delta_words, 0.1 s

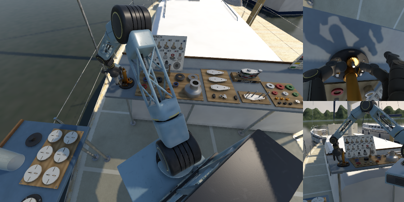R -264 740 800, 20 96 20, -5 -19 98, 32, tips 0 -29 157, 30 95 176, 0 26 161, -30 95 176. Base. Camera 770, 0 79 61, 100 0 0

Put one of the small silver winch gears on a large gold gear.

R right 1 up 36 open 10t500495501i500518490m500505500r500518489 B500500500
